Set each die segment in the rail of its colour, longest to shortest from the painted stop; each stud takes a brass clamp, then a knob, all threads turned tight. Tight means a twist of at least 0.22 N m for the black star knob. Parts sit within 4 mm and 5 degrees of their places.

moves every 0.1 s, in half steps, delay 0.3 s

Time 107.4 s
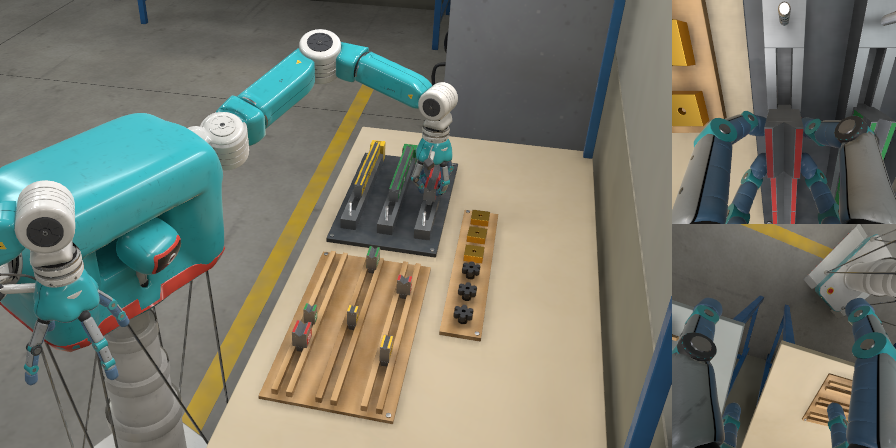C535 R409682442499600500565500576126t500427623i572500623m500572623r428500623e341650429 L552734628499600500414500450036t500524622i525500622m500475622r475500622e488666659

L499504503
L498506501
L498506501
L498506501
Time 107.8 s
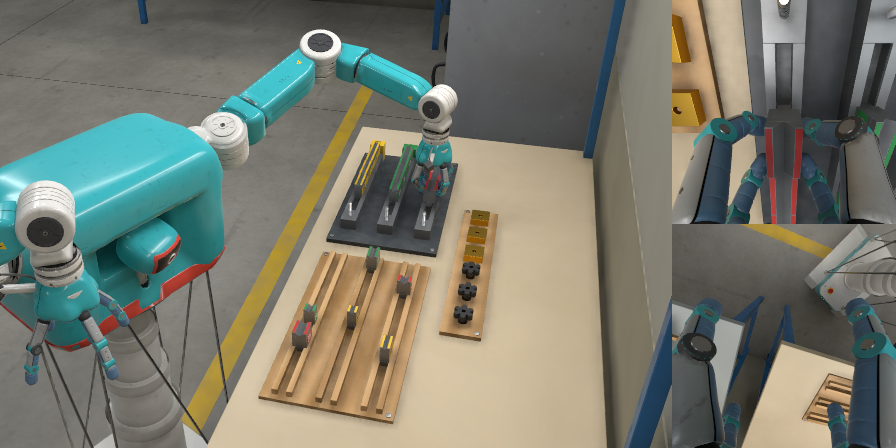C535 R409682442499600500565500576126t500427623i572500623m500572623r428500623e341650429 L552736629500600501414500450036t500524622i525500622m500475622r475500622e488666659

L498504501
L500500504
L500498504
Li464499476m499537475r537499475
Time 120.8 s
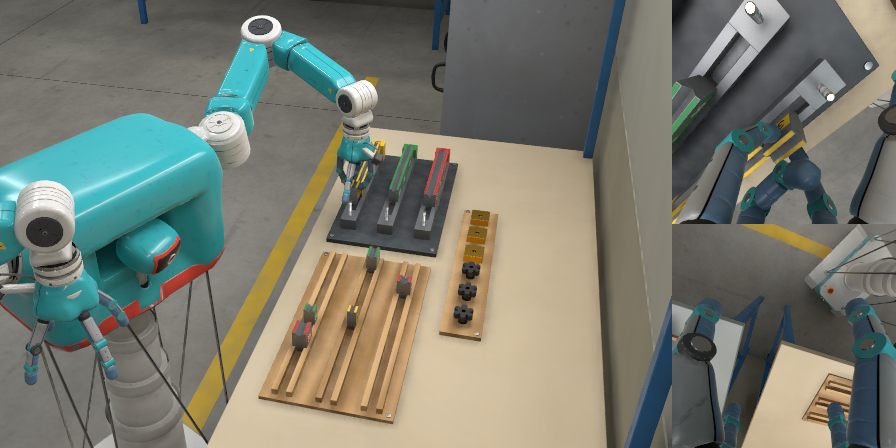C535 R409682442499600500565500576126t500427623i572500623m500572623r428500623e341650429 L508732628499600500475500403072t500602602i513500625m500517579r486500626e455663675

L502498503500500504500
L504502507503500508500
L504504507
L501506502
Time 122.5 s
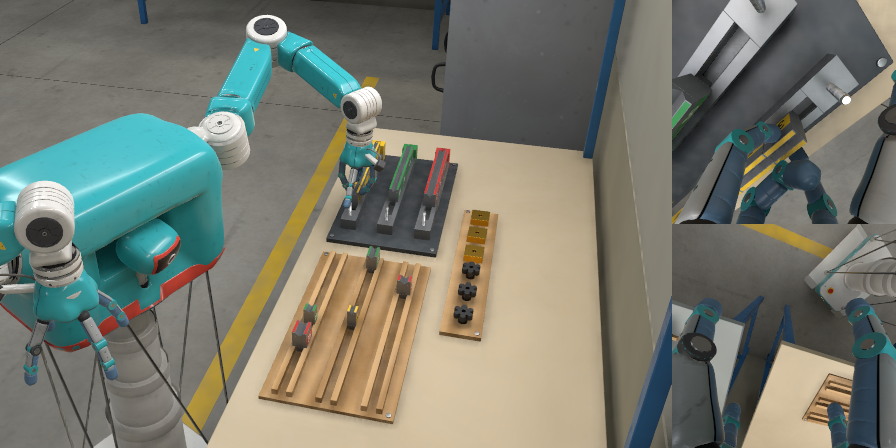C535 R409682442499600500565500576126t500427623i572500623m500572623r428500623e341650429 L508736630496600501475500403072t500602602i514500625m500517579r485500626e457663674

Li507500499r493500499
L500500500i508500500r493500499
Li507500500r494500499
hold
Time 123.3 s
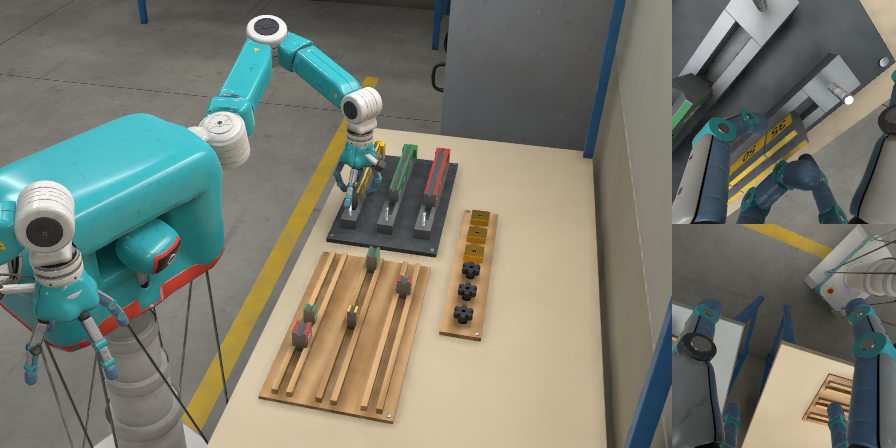C535 R409682442499600500565500576126t500427623i572500623m500572623r428500623e341650429 L509736630496600501475500403072t500602602i529500624m500517579r471500624e457663674

L498462497
L497460473e512506500
L499468446e534508495
L498482423
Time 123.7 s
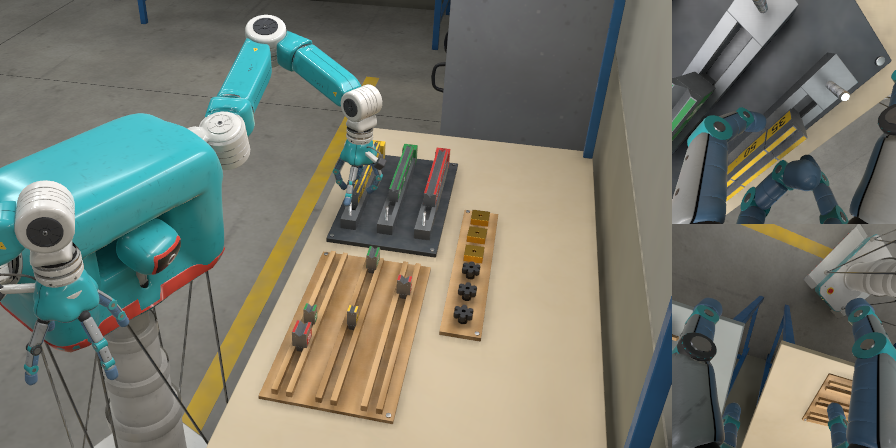C535 R409682442499600500565500576126t500427623i572500623m500572623r428500623e341650429 L508732630496600501475500403072t500602602i530500623m500517579r471500624e456663675

L496492408
L495496403
L495498403499498498500
L494498402
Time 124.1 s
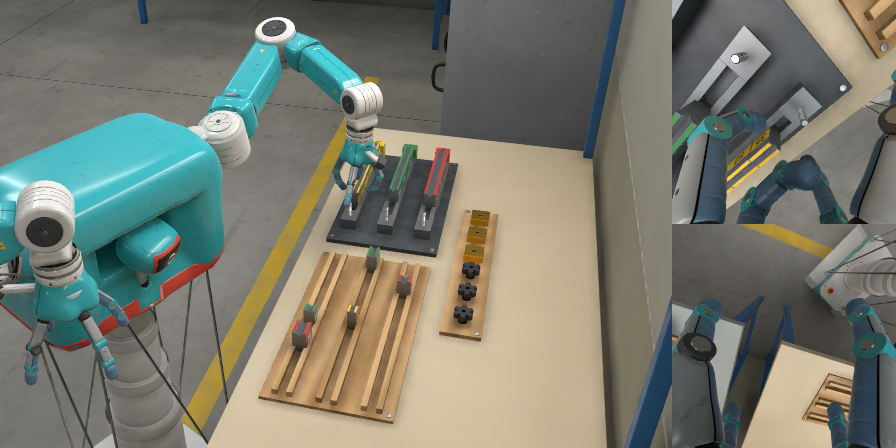C535 R409683442499600500565500576126t500427623i572500623m500572623r428500623e341650429 L508728614496600501475500403072t500602602i530500623m500517579r471500624e468663671

L494498402
L495498403
L495498403
L495498403499500498500
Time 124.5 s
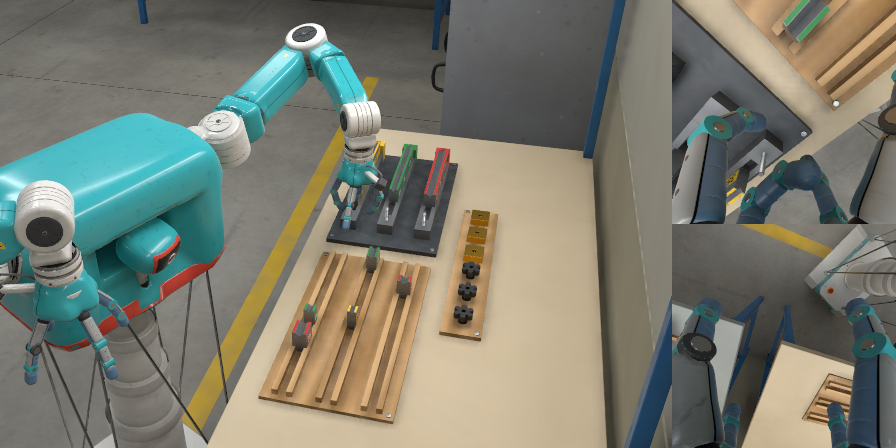C535 R409682442499600500565500576126t500427623i572500623m500572623r428500623e341650429 L507728592497600501476501403072t500602602i530500623m500517579r471500624e487664660

L495498403e564504414
L495498403e555500408
L495498403499500498500
L495498403
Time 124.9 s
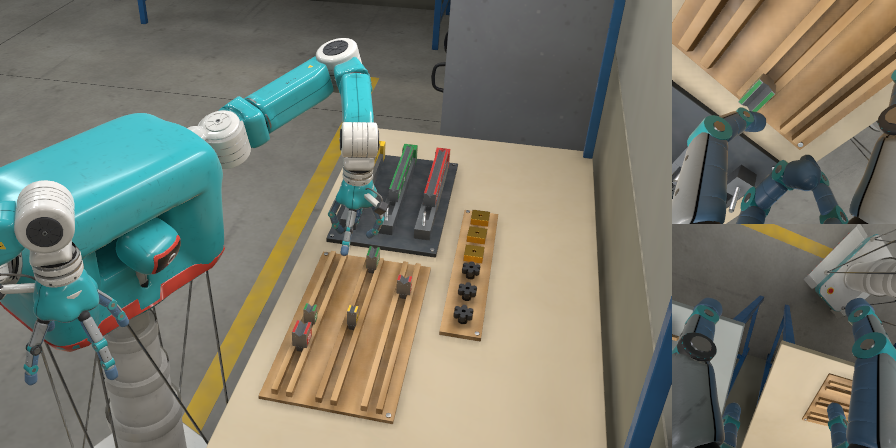C535 R409682442499600500565500576126t500427623i572500623m500572623r428500623e341650429 L506728570497600501476501403072t500602602i530500623m500517579r471500624e503666642

L495496403
L493498404499500498500
L495504406
L496512419
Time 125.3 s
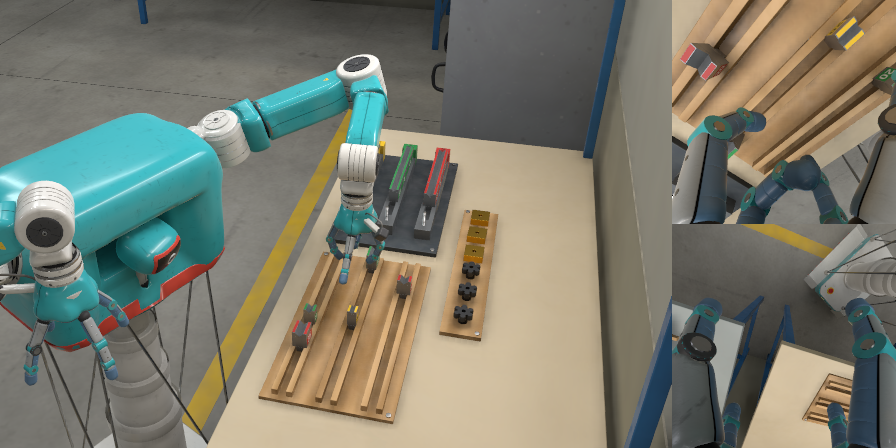C535 R409682442499600500565500576126t500427623i572500623m500572623r428500623e341650429 L505728549498600501476501403072t500602602i530500623m500517579r471500624e512667620

L496518438499500498500
L497522462
L497522481
L498514494
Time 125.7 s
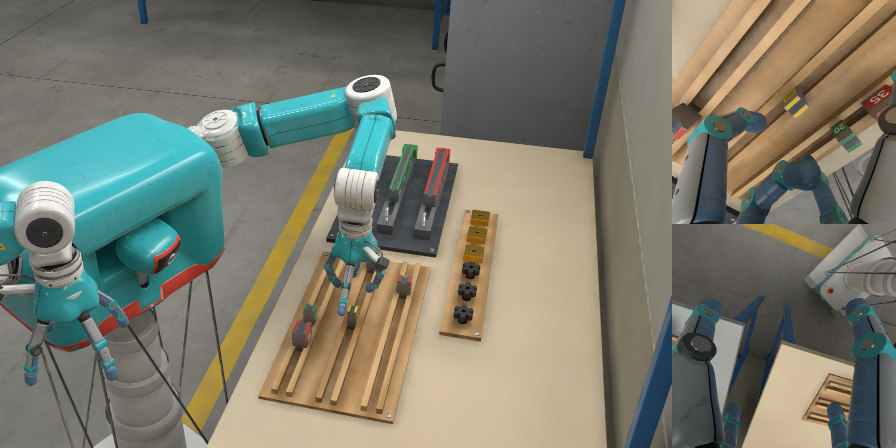C535 R409683442499600500565500576126t500427623i572500623m500572623r428500623e341650429 L505731531499600501476501403072t500602602i530500623m500517579r471500624e515670602

hold
hold
hold
hold
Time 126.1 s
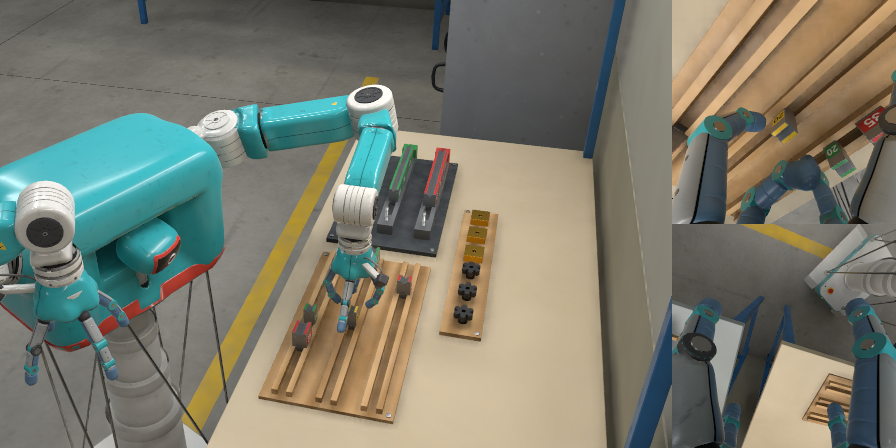C535 R409683442499600500565500576126t500427623i572500623m500572623r428500623e341650429 L504735528499600501476501403072t500602602i530500623m500517579r471500624e515672599

L498506501497500499500
L498516501496502498500
L498520501
L498518501e501504497
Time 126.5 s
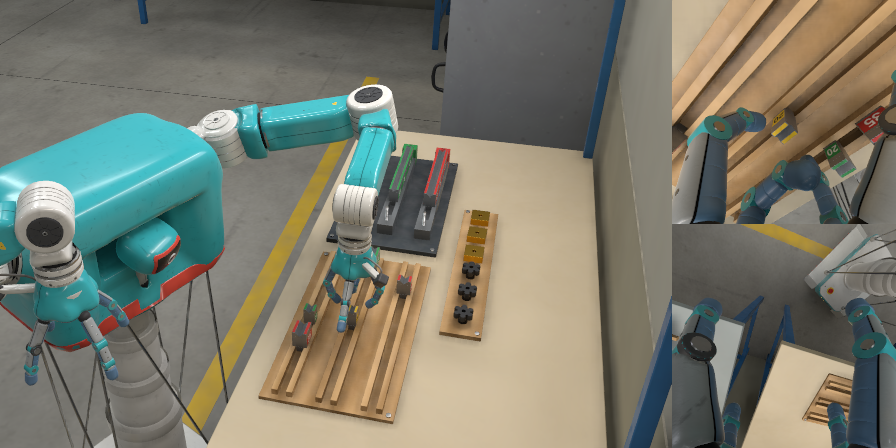C535 R409683442499600500565500576126t500427623i572500623m500572623r428500623e341650429 L504735528500600500476500403072t500602602i530500623m500517579r471500624e515672599

L498512501e500500496
L498506501
L498502501
hold
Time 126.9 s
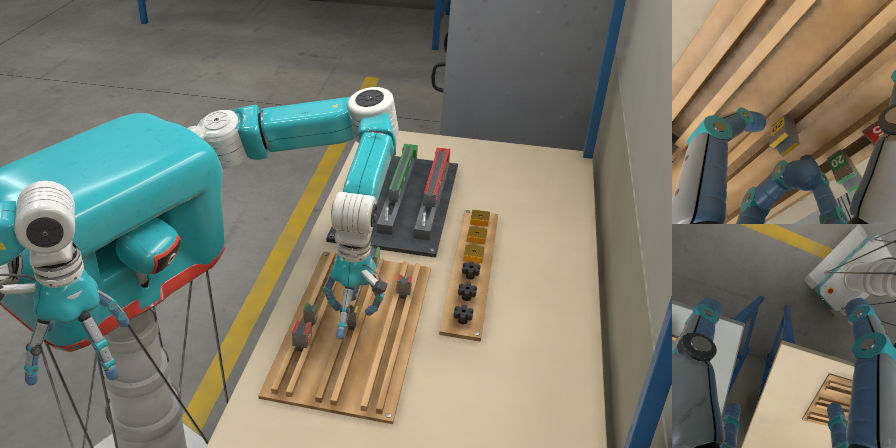C535 R409683442499600500565500576126t500427623i572500623m500572623r428500623e341650429 L504740528500600499475499403072t500602602i530500623m500517579r471500624e515673599

hold
L498498501i491500500r509500499
Li493500502r507500502
Li493500501r507500501
Li493500501r507500501
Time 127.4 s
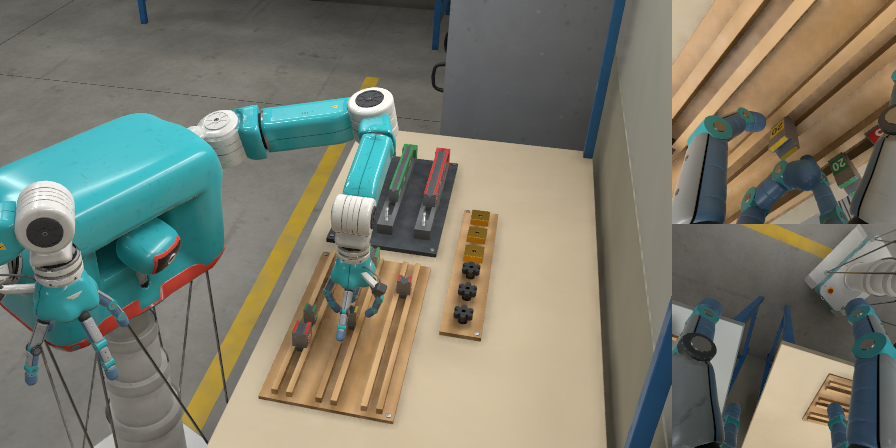C535 R409683442499600500565500576126t500427623i572500623m500572623r428500623e341650429 L504740528500600499475499403072t500602602i530500623m500517579r471500624e515674599

Li493500501r509500500
Li492500500r509500499
Li490500499r510500498
Li489500497r511500497
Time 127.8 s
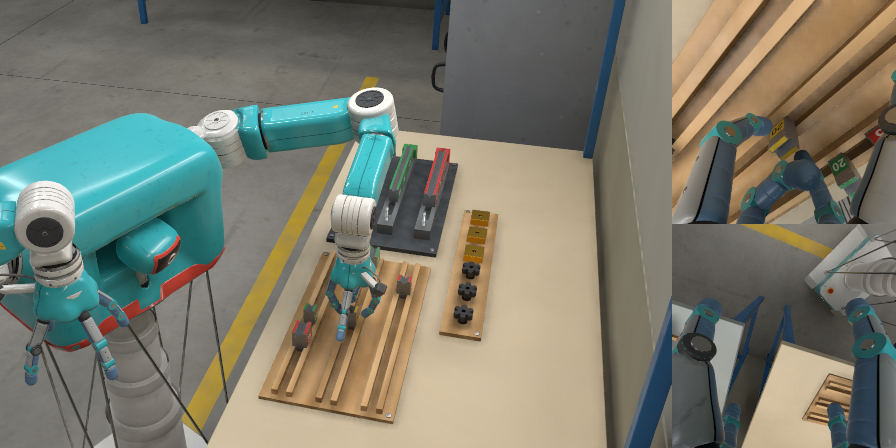C535 R409683442499600500565500576126t500427623i572500623m500572623r428500623e341650429 L504740528500600499475499403072t500602602i521500625m500517579r480500625e515674599

Li488500496r511500496
Li488500495r512500495
Li488500495
hold
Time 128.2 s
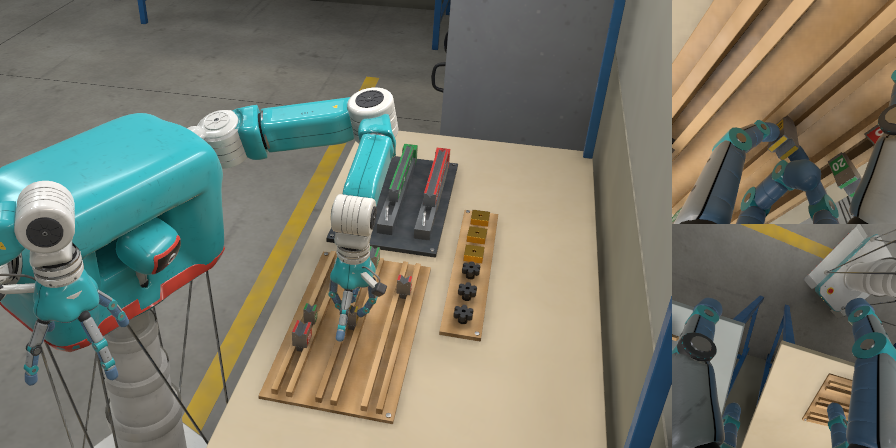C535 R409682442499600500565500576126t500427623i572500623m500572623r428500623e341650429 L504740528500600499475499403072t500602602i514500625m500517579r487500625e515674599

L500496500r512500495
L498484501
L498470501
L499452503
L499438506
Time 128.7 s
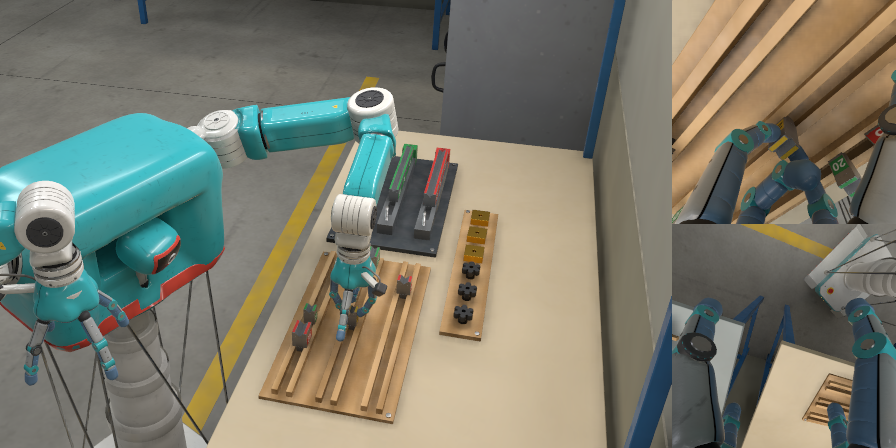C535 R409683442499600500565500576126t500427623i572500623m500572623r428500623e341650429 L504739528500600499475499403072t500602602i514500625m500517579r487500625e515673599

L498430523
L499432546
L500452571
L502476592
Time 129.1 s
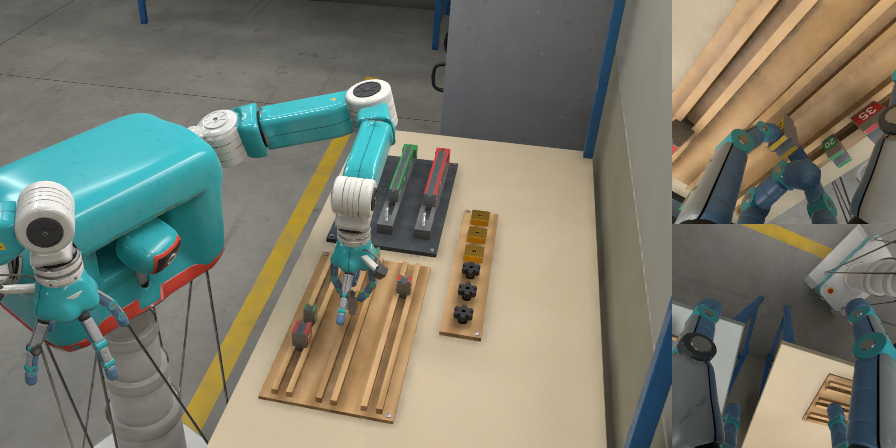C535 R409683442499600500565500576126t500427623i572500623m500572623r428500623e341650429 L504728530500600499475499403072t500602602i514500625m500517579r487500625e514668602

L501490602
L501496602
L500498600
L500498600
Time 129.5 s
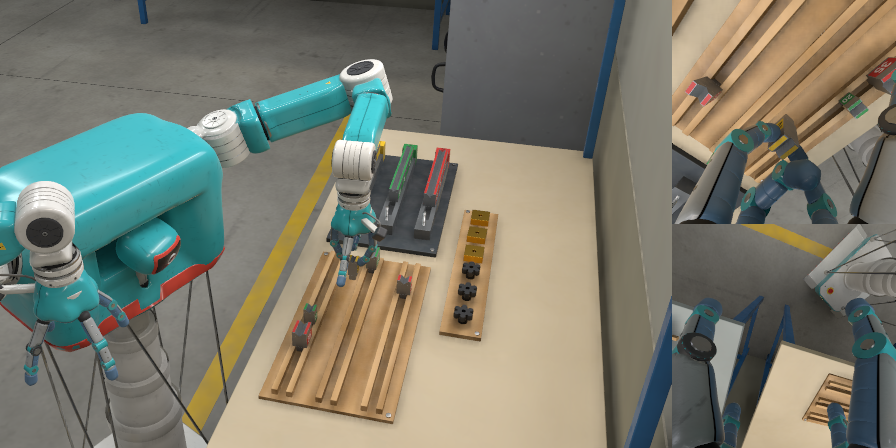C535 R409683442499600500565500576126t500427623i572500623m500572623r428500623e341650429 L505721548500600499475499403072t500602602i514500625m500517579r487500625e511665621

L503498600
L503496600
L500498600
L500498600
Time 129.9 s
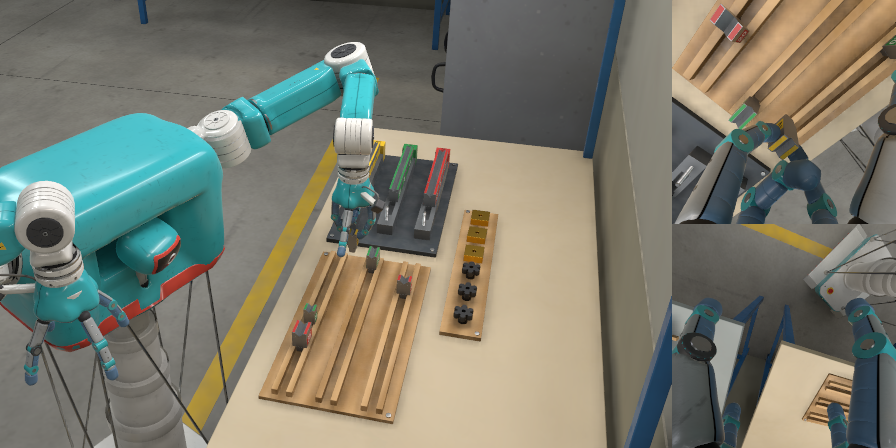C535 R409682442499600500565500576126t500427623i572500623m500572623r428500623e341650429 L505721571500600499475499403072t500602602i514500625m500517579r487500625e501664644

L503498600
L503498600e412502566
L500496600e411506557
L500498600e410504545
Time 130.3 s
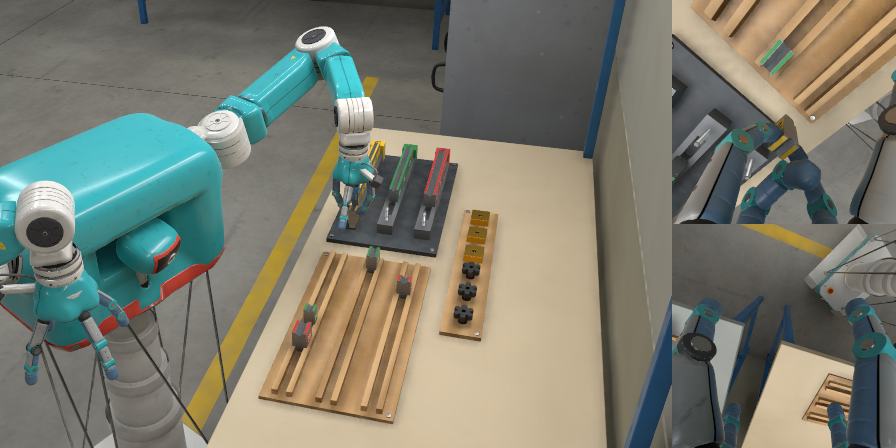C535 R409682442499600500565500576126t500427623i572500623m500572623r428500623e341650429 L506722593500600499475499403072t500602602i514500625m500517579r487500625e483663662

L502504596e417504537
L503510586e429506526
L502526558e456504514
L499540529503500501500
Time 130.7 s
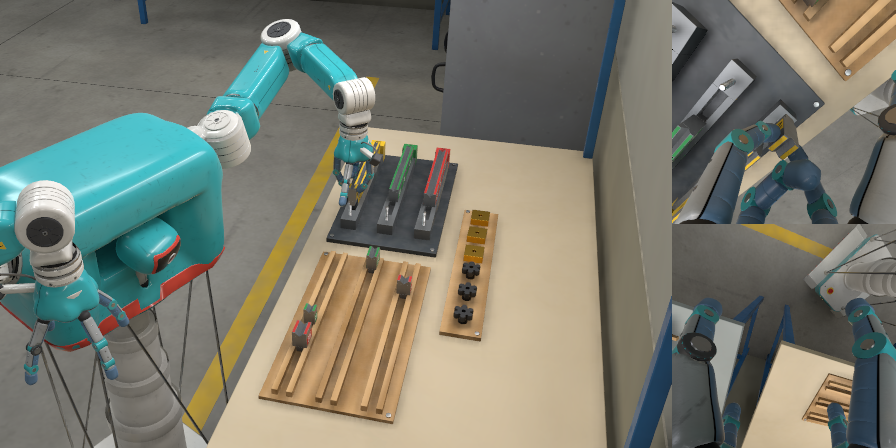C535 R409682442499600500565500576126t500427623i572500623m500572623r428500623e341650429 L506722615500600499475499403072t500602602i514500625m500517579r487500625e463664673

L499536510
L498526501
L499512498
hold
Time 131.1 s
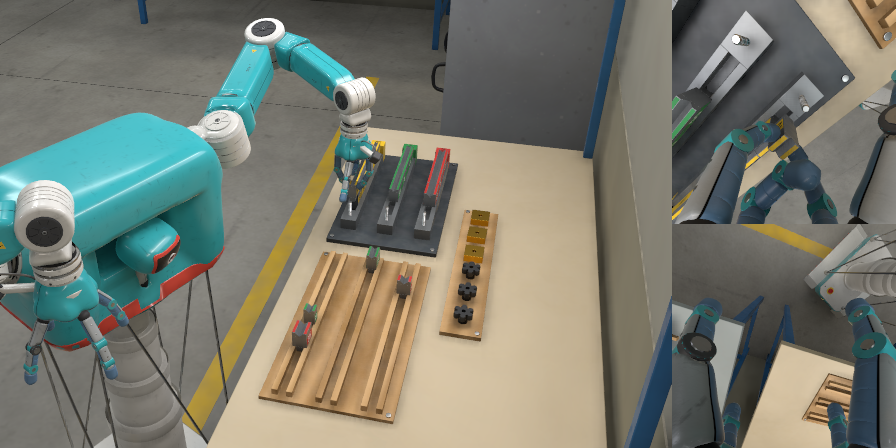C535 R409682442499600500565500576126t500427623i572500623m500572623r428500623e341650429 L506730623499600500475500403072t500602602i514500625m500517579r487500625e457664675

hold
L500498500
L501502502
L503504501
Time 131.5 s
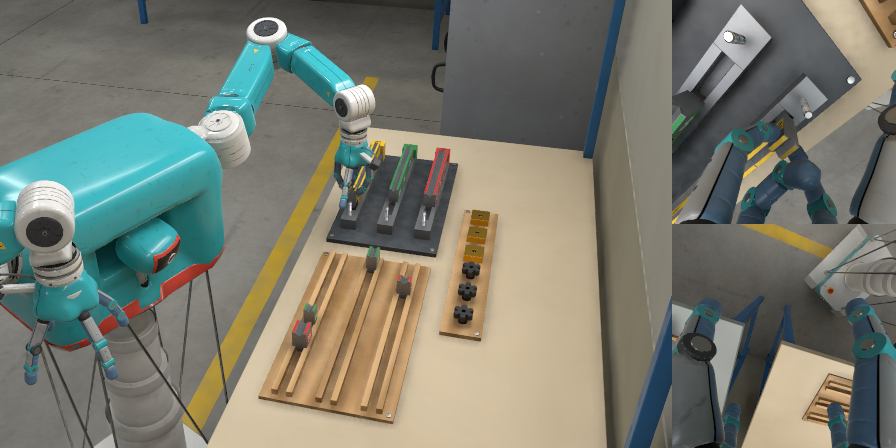C535 R409682442499600500565500576126t500427623i572500623m500572623r428500623e341650429 L506732623499600500475500403072t500602602i514500625m500517579r487500625e458664675

L503506501
L500508500
L498508501
L498506501
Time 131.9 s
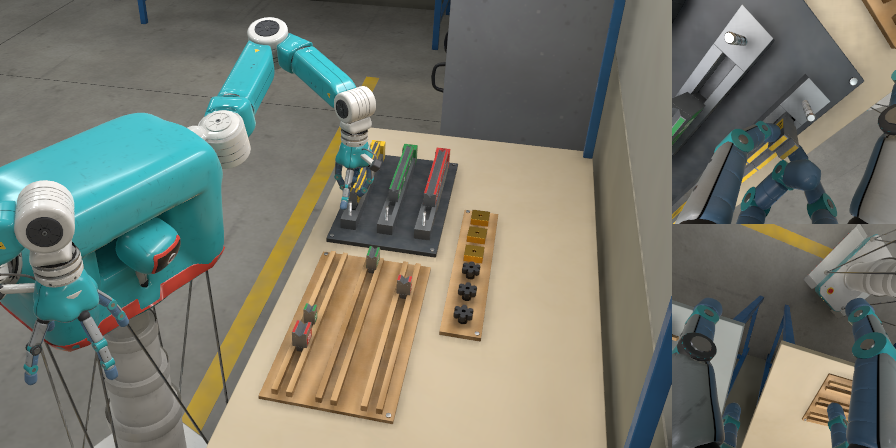C535 R409682442499600500565500576126t500427623i572500623m500572623r428500623e341650429 L507733623500600500475500403072t500602602i514500625m500517579r487500625e459664675

L500506500
L500506500
L499504503
L500502504
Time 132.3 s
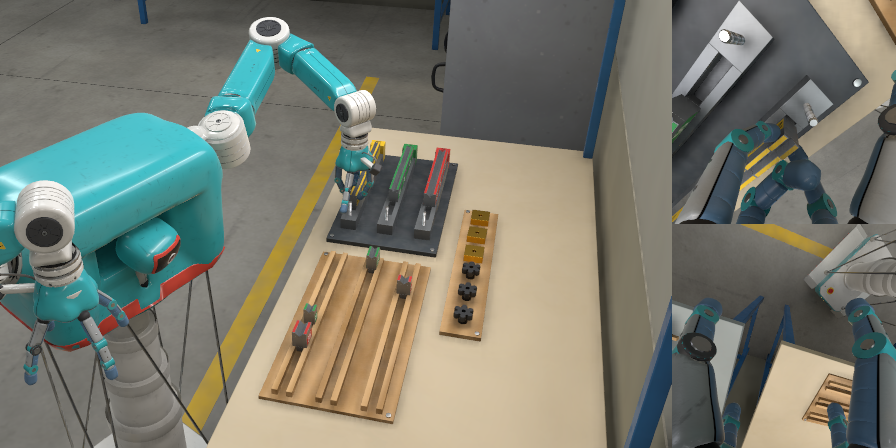C535 R409682442499600500565500576126t500427623i572500623m500572623r428500623e341650429 L507735623499600500475500403072t500602602i514500625m500517579r487500625e459664674

hold
hold
hold
Li507500500r493500500
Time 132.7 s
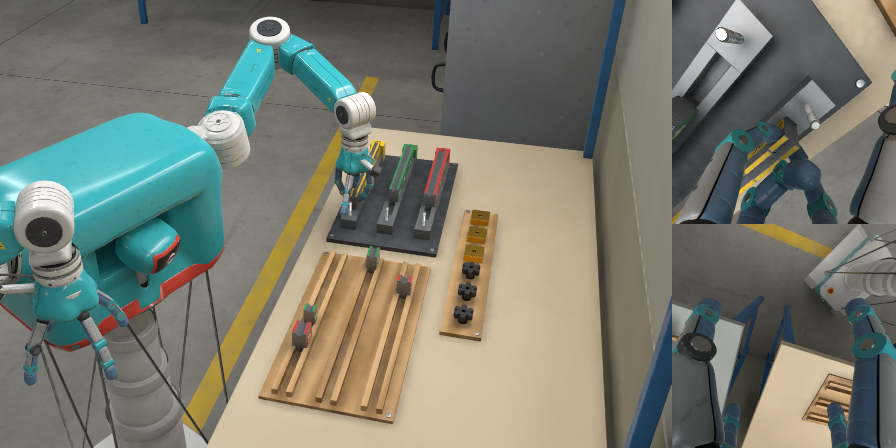C535 R409682442499600500565500576126t500427623i572500623m500572623r428500623e341650429 L507736623499600500475500403072t500602602i514500625m500517579r487500625e459664674

hold
Lr493500500
Li508500500r493500499
L498498501i507500499r493500499
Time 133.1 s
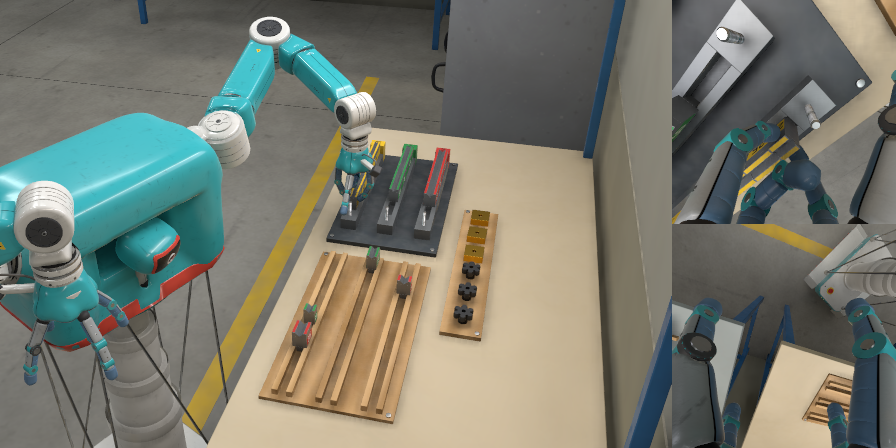C535 R409683442499600500565500576126t500427623i572500623m500572623r428500623e341650429 L507736623500600500475500403072t500602602i517500625m500517579r483500625e459664674

Li507500499r493500499
Li507500499r493500499
hold
Lr496500499
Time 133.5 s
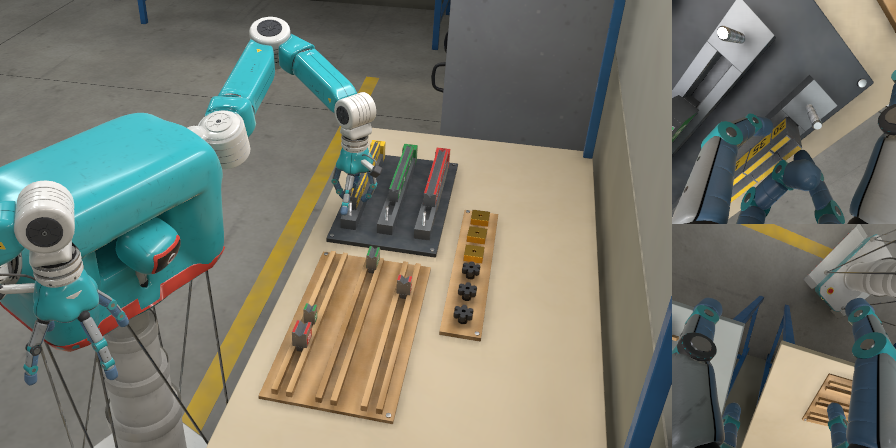C535 R409682442499600500565500576126t500427623i572500623m500572623r428500623e341650429 L507736623500600500475500403072t500602602i524500624m500517579r476500624e459664674

hold
Li501500499
hold
L500494500
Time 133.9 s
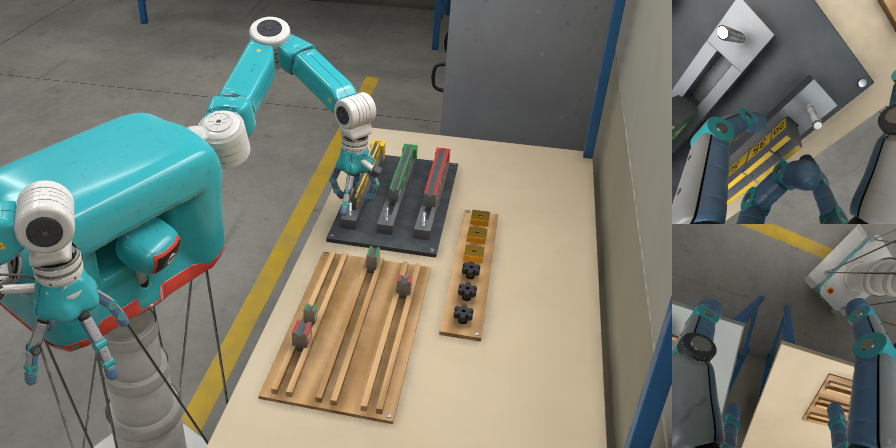C535 R409682442499600500565500576126t500427623i572500623m500572623r428500623e341650429 L507736623499600500475500403072t500602602i529500624m500517579r470500623e459664674

L500480500
L500464496
L503462472
L509470444
L515482419
